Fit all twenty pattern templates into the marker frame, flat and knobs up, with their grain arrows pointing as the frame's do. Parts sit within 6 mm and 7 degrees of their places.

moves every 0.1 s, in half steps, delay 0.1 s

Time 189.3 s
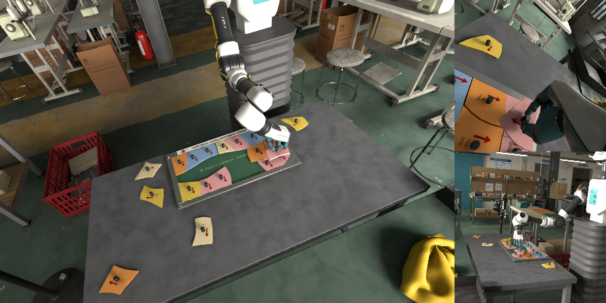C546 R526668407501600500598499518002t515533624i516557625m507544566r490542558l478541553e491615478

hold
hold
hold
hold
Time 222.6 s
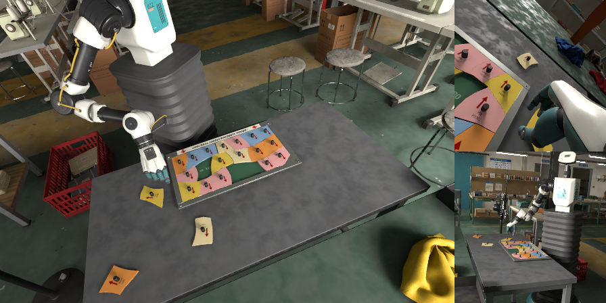C546 R421668383501600500534500406019t515523625i515571625m506543574r490540566l479539559e338609439

R444502471501574502500
R450510473501566502500
R458522478501554504500
R471530486501538504500
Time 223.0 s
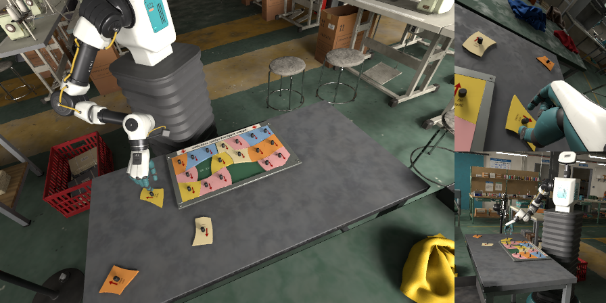C546 R409669377502600500484500401019t515523625i515571625m506543574r490540566l479539559e340610437

R483530492499526503500
R493520497
hold
hold
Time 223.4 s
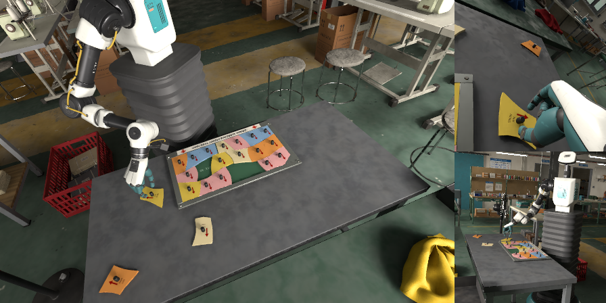C546 R404675375500600500465500406019t515523625i515571625m506543574r490540566l479539559e344614439

hold
R502508499t500507500i500495500
R503520498
R504524499t500507500i500495500
R504520502t500506500i500495500
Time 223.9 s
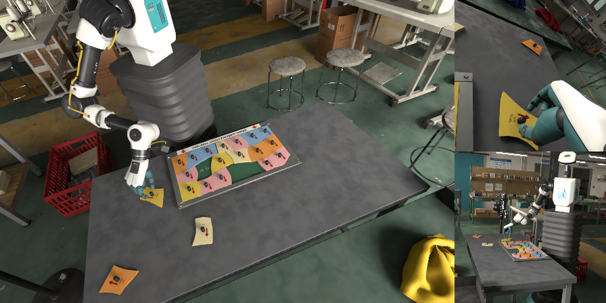C546 R404677375500600500465500406012t515528625i515568626m506543574r490540566l479539559e345615440

Rt500506500i500495500
R501502502t500506500i501494500
Rt500506499i501494500
Rt500506499i501494500
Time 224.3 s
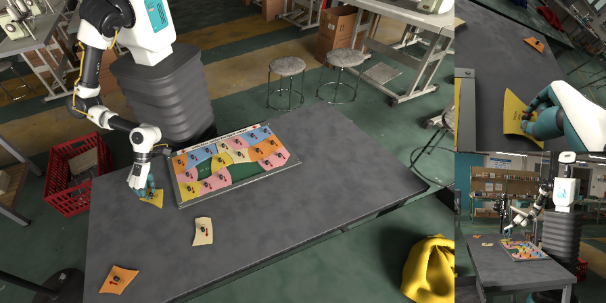C546 R405680375500600500465500406003t515535625i515562626m506543574r490540566l479539559e346617442

Rt500505498i500496498
Rt501508497i501493497m500500497r500500497l500500498
hold
R503496501t500508498i501492498m500500497r500500497l501500497
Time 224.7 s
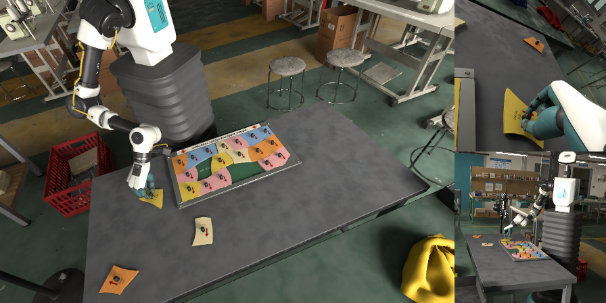C546 R404680375500600500465500406001t515536625i516560625m506544573r490540566l479539559e346617442

R503484501m500500497r500500497
R504470499m500500497r500500497l501500498
R511460505500490500500t501508498m500500497r500500497l500500498
R521456510500480500500
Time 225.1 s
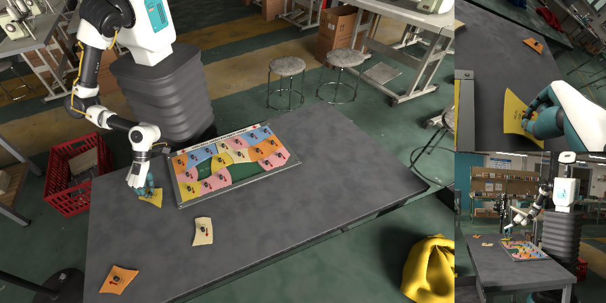C546 R404677375500600500465500406000t515537625i516560626m507544569r490540562l479539556e345616440

R533456516501464502500m500500497r500501498l500501498
R546460522501452502500
R557474527500440500500
R562488531500434500500r499501499l500501499
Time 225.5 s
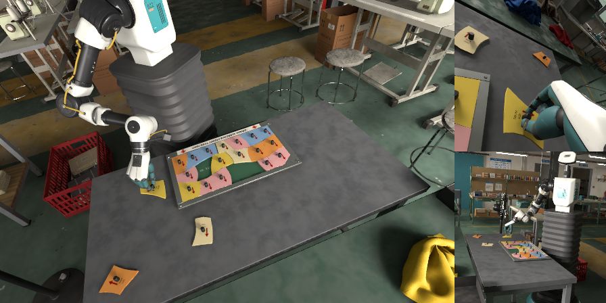C546 R410669378500600500488500401000t515537625i515560626m507544566r491541559l479540554e342612438

R563496532502430499500
R566498533502428499500
R566498533501428497500
R566498533501428497500
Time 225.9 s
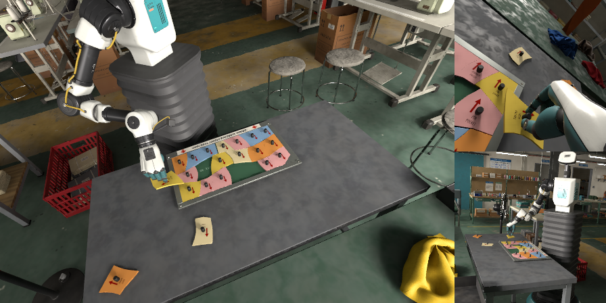C546 R422668384499600501535501406000t515537625i515560626m507544566r490541558l478541553e341613441

R566498533501428497500
R566498533500428500500
R566498533500428500500
R566498533502428499500
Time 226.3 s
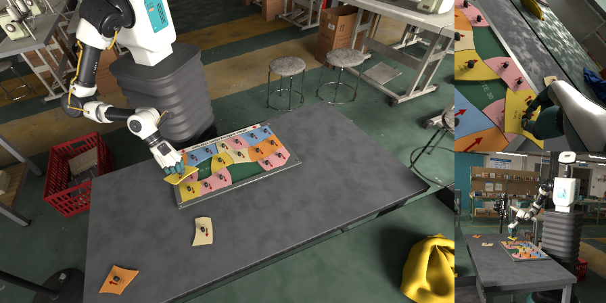C546 R435668390499600500577501436000t515537625i515560626m507544566r490541558l478541553e344615440

R566498533502428499500
R565500531502430499500
R558512528502438499500
R547526523502450499500
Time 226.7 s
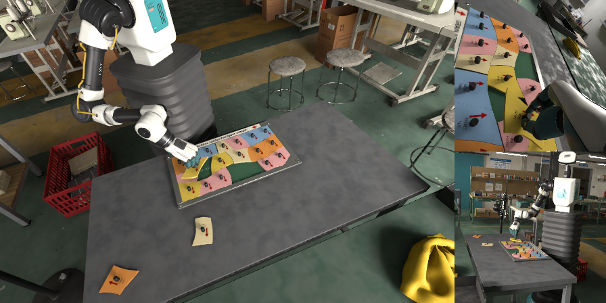C546 R448668397499600499598500481000t515537625i515560626m507544566r490541558l478541553e354620437

R534532518502464499500
R523530513502476499500
R512518507502488499500
R505506504
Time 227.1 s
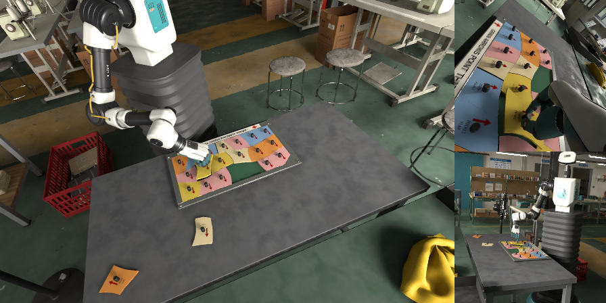C546 R455673400500600500600500507000t515537625i515560626m507544566r490541558l478541553e364625438

R501498502
hold
hold
R497498502496498491500
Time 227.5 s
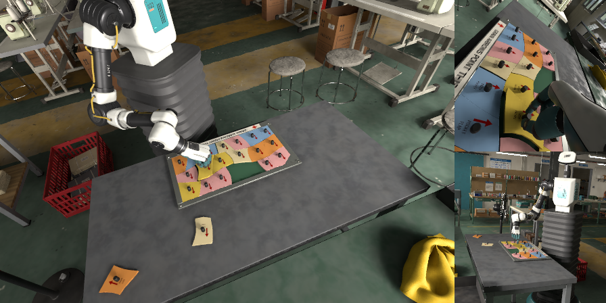C546 R455675401500600501599499510000t515537625i515560626m507544566r490541558l478541553e365626438

R491498504492496484500
R489502505492496484500
R495504503494498487500
R496504505498500494500
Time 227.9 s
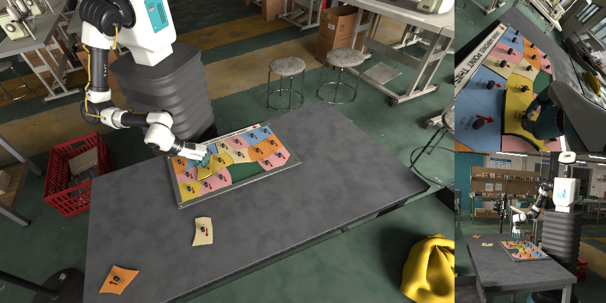C546 R454675401510599496599491513000t515537625i515560626m507544566r490541558l478541553e359623438

R496504505501500502500
R499504503503500508500
R506508501503500512500
R507506500505500514500
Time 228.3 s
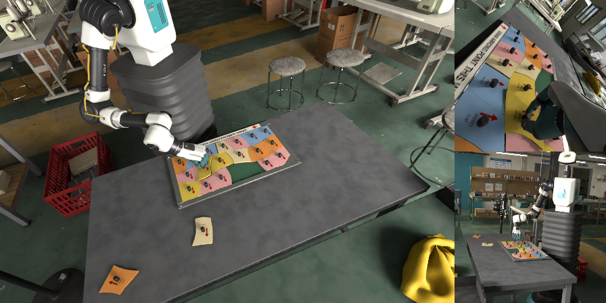C546 R453677402508600497599492513000t515537625i515560626m507544566r490541558l478541553e358623439

R507504500506500513500
R504500499504500509500
hold
hold
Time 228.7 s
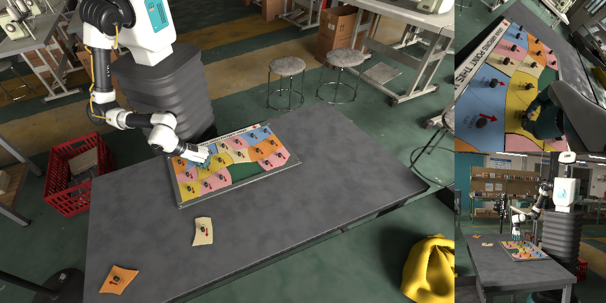C546 R454678402501600500599499513000t515537625i515560626m507544566r490541558l478541553e363625439

Rt500506498i501494498
Rt500502499i500498499
Rt500499500i500501500
R501498502t500497500i500503500
R501492502t500495500i499505500
R501482502t500486500i499512500m500499503r500499503l500499502
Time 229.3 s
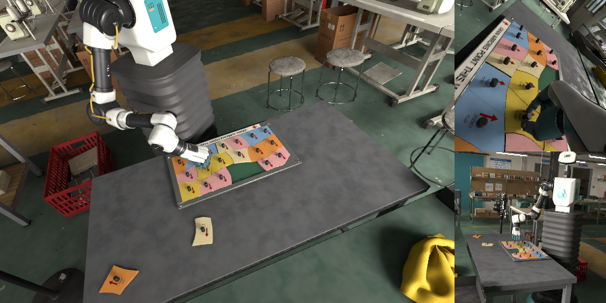C546 R454678402501600500599500513003t515535625i515563626m507544566r490541558l478541553e363625439

R503472501t500489500i500508500m500500505r500498503l500498503
R502464499500502500500i500504500r500499506l500499502
R493460486500508500500m499500505l500500502
R479460466500518500500i500499500m500500502l501500502
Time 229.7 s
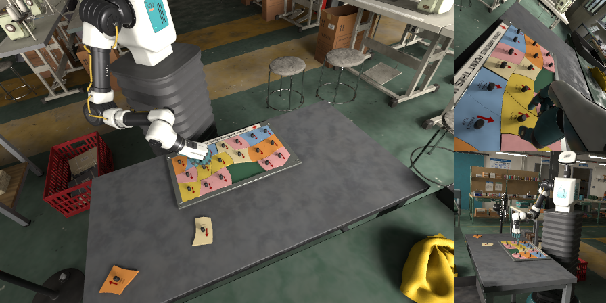C546 R454672401501600500599499512019t515524625i515571626m507544570r490540563l478540555e362624437

R464474440500530500500m500500502r500500502
R452490419500540500500m500500502l500500502
R439498399500550500500r500500501l500500502
R431498387500556500500
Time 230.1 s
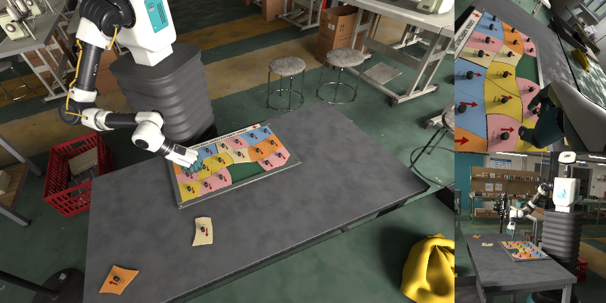C546 R445668387501600500599499489019t515523625i515571626m506543573r490540566l478540558e351613425

R428496380498560501500
R428496380498560501500
R428498380498560501500
R428498380498562501500
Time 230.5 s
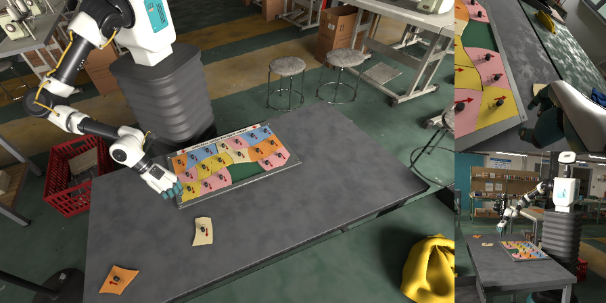C546 R430668363500600500586500450019t515523625i515571626m506543574r490540566l478539559e342593410

R427498378498562501500
R428498380498560501500
R425498379498562501500
R425498379498562501500
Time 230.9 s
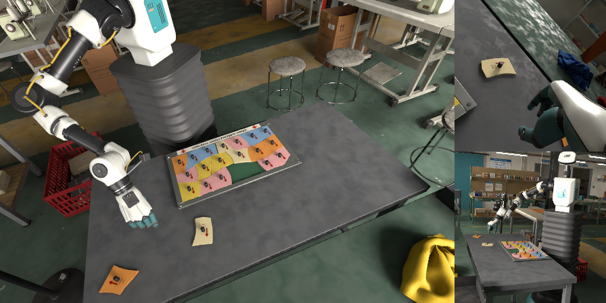C546 R416668338500600500558500418019t515523625i515571626m506543574r490540566l478539559e343586404

R424498377498562501500
R426500381498560501500
R437510400500552500500
R449522418500544500500
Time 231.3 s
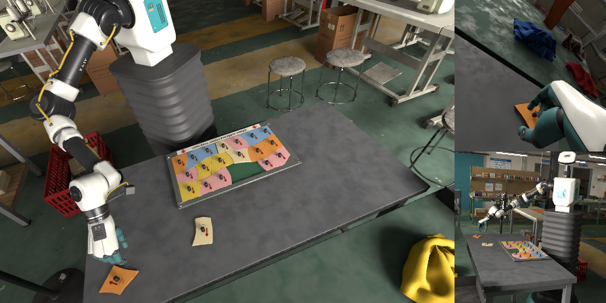C546 R400668312500600500519500402019t515523625i515571626m506543574r490540566l478539559e351593402

R466532446498532501500
R480534467499520503500
R493522490499510503500
R501508502
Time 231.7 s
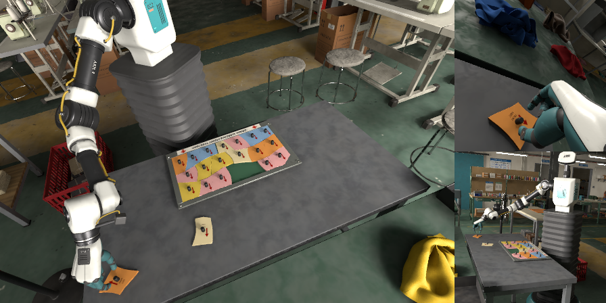C546 R393674301501600500499500400019t515523625i515571626m506543574r490540566l478539559e368602401

hold
hold
hold
hold
hold
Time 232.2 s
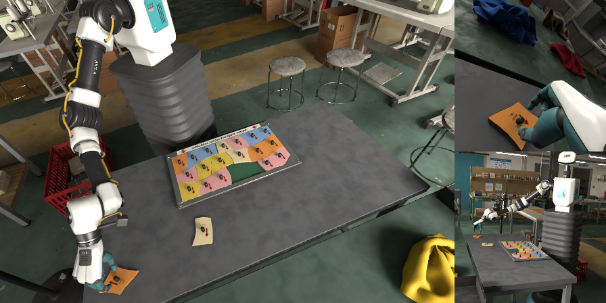C546 R394675301500600500498500400019t515523625i515571626m506543574r490540566l478539559e370604401

R501496504
hold
R501494504
hold
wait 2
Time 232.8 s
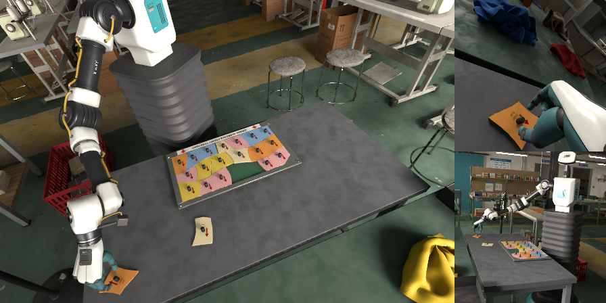C546 R394674301500600500498500400019t515523625i515571626m506543574r490540566l478539559e370603401

R499508503t500506500i500493500
R502518503
R502522503t500506500i500493500
R504518502500500500500t500505500i501493500
R501510504t500505500i501493500
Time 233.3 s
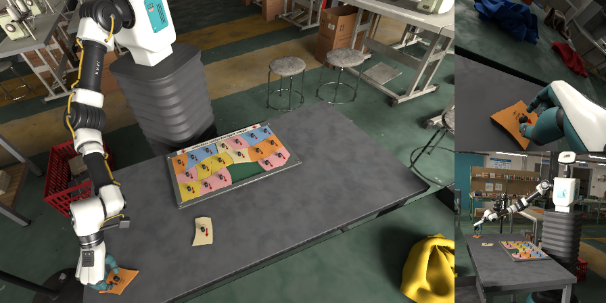C546 R394678301500600500498500400010t515529625i515565626m506543574r490540566l478539559e373605401

Rt500505500i501493500
Rt500505500i501493500
Rt500501499i500497499
Rt500506498i501493497m500500499r500500499
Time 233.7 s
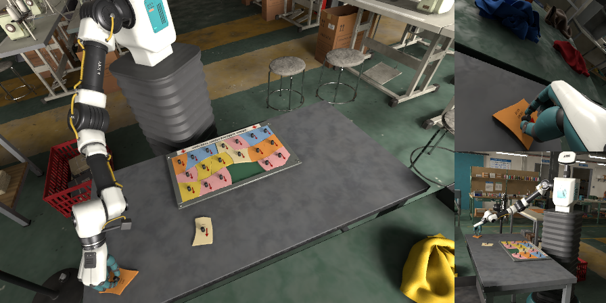C546 R394680301500600500498500400003t515533625i516558627m506543574r490540566l478539559e375606401

Rt501508497i501492496m500500497r500500497l501500498
R502496503t501509498i501493498
R502494503m500500497r500500497l501500497
R502482503t501507498m500500497r500500497
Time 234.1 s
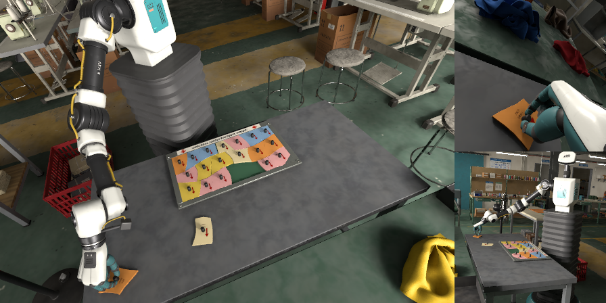C546 R394680301500600500498500400002t515533624i516557626m506543572r490540564l479540557e375606401

R503468505500498500500i501492497m500500497l500500498
R513456515500492500500m500500497r500501497l500500498
R529452529500482500500
R553452549500470500500i501493498m500501498l500501498
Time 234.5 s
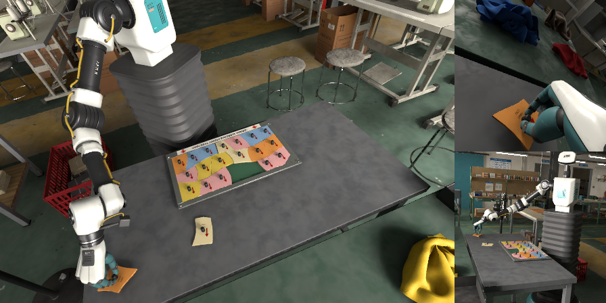C546 R395675302500600500501500400002t515533624i516557626m506543568r490540561l479540555e370604401

R571458565500460500500
R589472582502448499500m500501498r500501499
R598488591502442499500
R605494593502440499500
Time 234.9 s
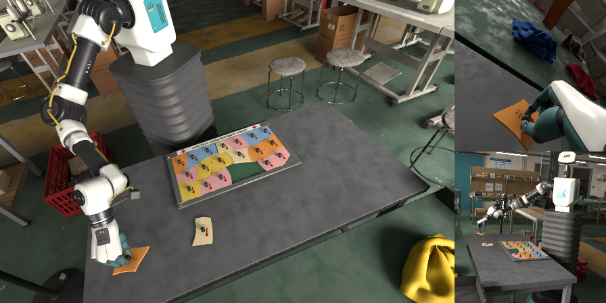C546 R408668314500600500527500404002t515533624i516557626m506544566r490541559l478541553e357598403

R606498595502438499500
R607496594502438499500
R607496594502438499500
R608496596502438499500
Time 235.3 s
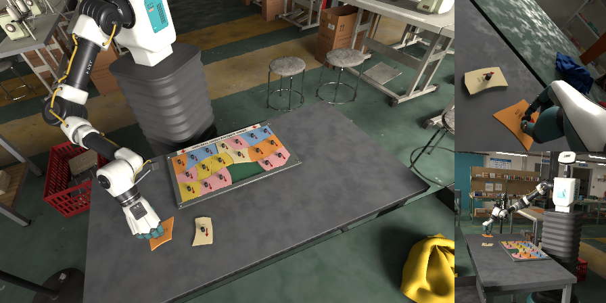C546 R429668333499600500564500424002t515533624i516557626m506545565r490541558l478541553e356602407

R606496595500438500500
R607496594499438498500
R606496592502440499500
R607496594502438499500
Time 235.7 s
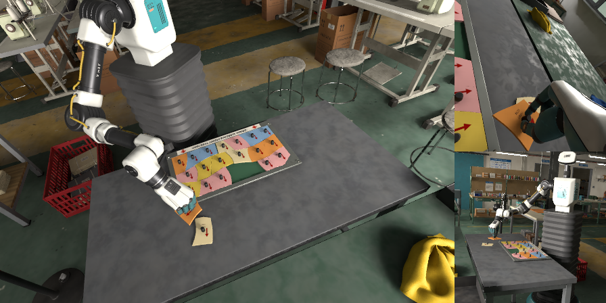C546 R450667352499600499591500458002t515533624i516557626m506545565r490541558l478541553e366613412

R605496593502438499500
R603496592500440500500
R605496593500440500500
R605496593500440500500
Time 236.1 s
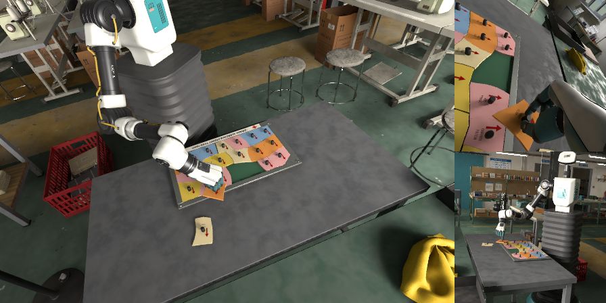C546 R471667371500600500600500500002t515533624i516557626m506545565r490541558l478541553e386623420

R602500593502440499500
R588510580502448499500
R572524567500456500500
R550530548500468500500
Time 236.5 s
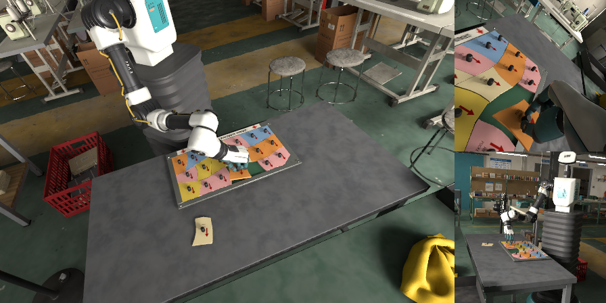C546 R492668390500600501592500540002t515533624i516557626m506545565r490541558l478541553e411625429

R531528532500480500500
R516516516
R504504507
R498496501499500498500
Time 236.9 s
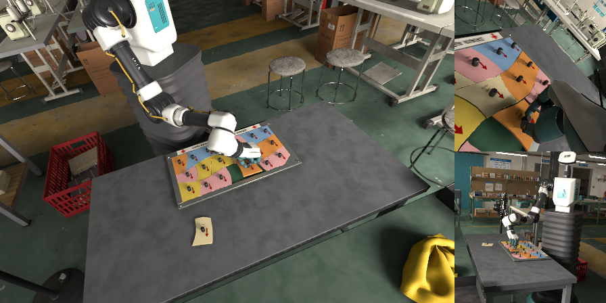C546 R499675397500600500584500555002t515533624i516557626m506545565r490541558l478541553e422624433

hold
hold
R498498501500498500500
R498502501501498497500
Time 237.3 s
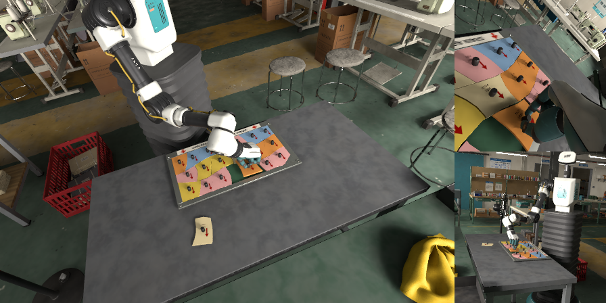C546 R499675397500600500584500555002t515533624i516557626m506545565r490541558l478541553e421624433

R498508501501498497500
R498512501
R504508502
R511502505500498500500
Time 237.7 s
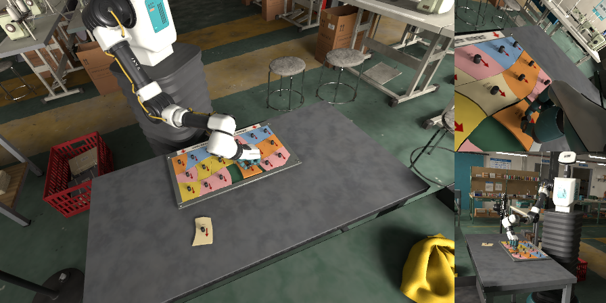C546 R499677396501600501583499556002t515533624i516557626m506545565r490541558l478541553e421624432

R513498505
R513496505
R512498504
R511500505500498500500
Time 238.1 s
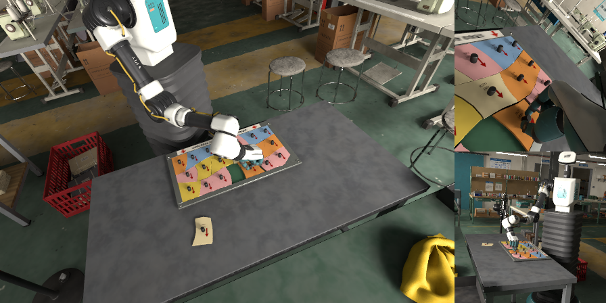C546 R502677397501600501582499557002t515533624i516557626m506545565r490541558l478541553e424622432

R507498503
hold
hold
R499496503t499507498r500501499
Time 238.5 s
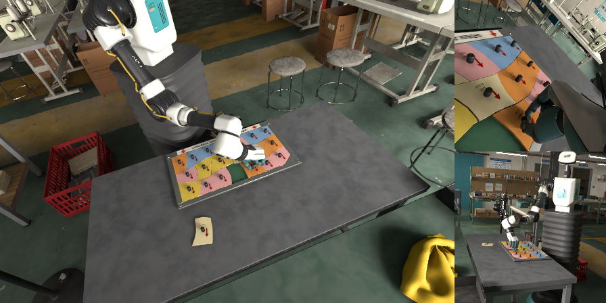C546 R503678397501600501582499557002t515533624i516557626m506545565r490541558l478541553e426622432

hold
hold
R498496501
hold
hold
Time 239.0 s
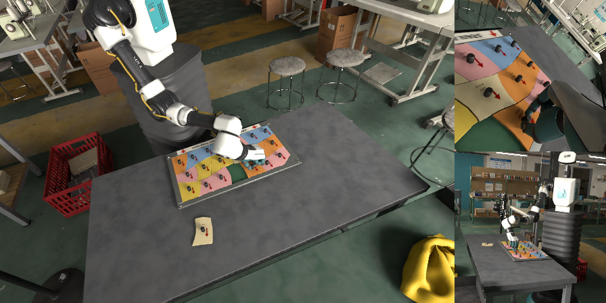C546 R503678397501600501582498557002t515533624i516557626m506545565r490542558l478541553e426622432

Rt500504499i501496499
R498496501t500499500i500499500
Rt500498500i500502500
R499494503t500496500i499504500
R499490503t500490500i499513499m500500502r500500502l500500502
R499482503t500490500i499513499m500501503r500500503l501498503
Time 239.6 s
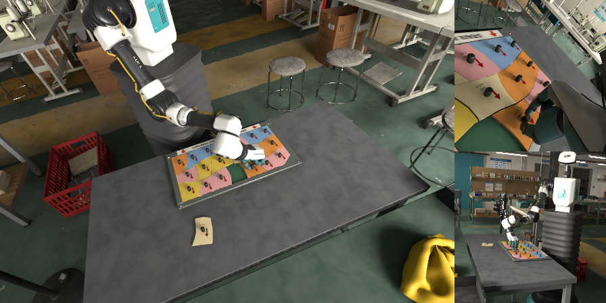C546 R503677397501600501582498557007t515530624i516560626m506545565r490542558l478541553e425622432

R499472503t500495500i500509500m500499506r500500504l501498503
R497462499i500503500m500499505r499500503l501498503
R488458489498502501500m500500503l500500502
R478460474498506501500i500499500m500500502r500500502l500500502
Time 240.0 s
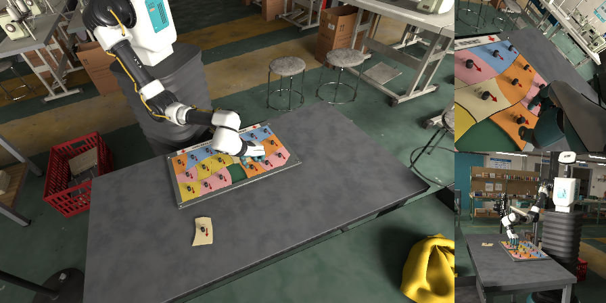C546 R503672396501600501582499557019t515523624i515571626m507544571r490542562l479538557e425622432

R461474454500510500500m500500502r500500502
R450488437500514500500l500500502
R438496419500518500500m500500502r500499501
R429496410500520500500r500499501
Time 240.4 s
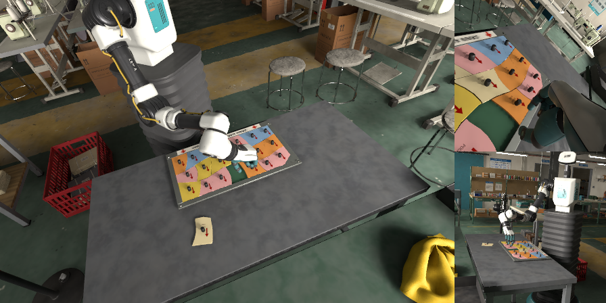C546 R495668386501600500586499550019t515523624i515571626m507544573r490542564l479539559e418622426

R424498406500522500500
R425496404498522501500r500499501
R426496405498520501500
R425496404500520500500
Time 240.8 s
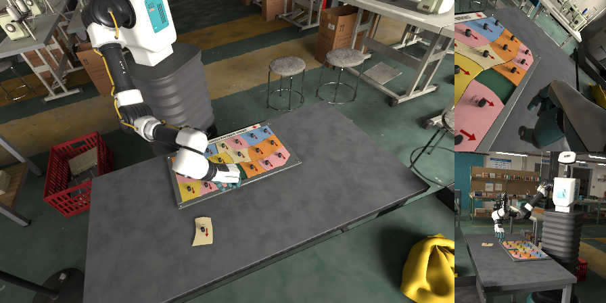C546 R480668365500600500593500537019t515523624i515571626m507544574r490541565l478539560e405618414

R425496404500522500500
R427496407498522501500
R436506420498518501500
R449518436497514499500
